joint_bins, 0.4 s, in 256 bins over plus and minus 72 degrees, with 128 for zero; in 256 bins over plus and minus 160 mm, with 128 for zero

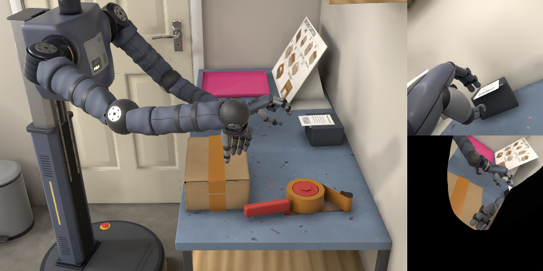R joints 71 23 -29 37 78 -109 -82, 628 -261 179, -12 5 -99, -6 100 6, 24, tips 15 27 125, 21 66 126, 4 66 125, -13 67 122, -28 69 109. L joints 33 16 -47 76 -58 -53 97, 727 162 93, 80 15 -58, -54 -24 -81, 33, tips 15 -23 124, 23 -71 125, 6 -71 126, -10 -40 66, -21 -39 60. Torso joints 735. Base. Camera 903 -1397 889, -25 84 -49, 96 27 -4

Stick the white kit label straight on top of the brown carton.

129 127 124 130 126 127 112 64 128 128 128 128 128 128 128 128 128 128 128 128 128 128 128 134 124 120 108 109 125 143 90 128 128 128 128 128 128 128 128 128 128 128 128 128 128 128 129 128 128 128
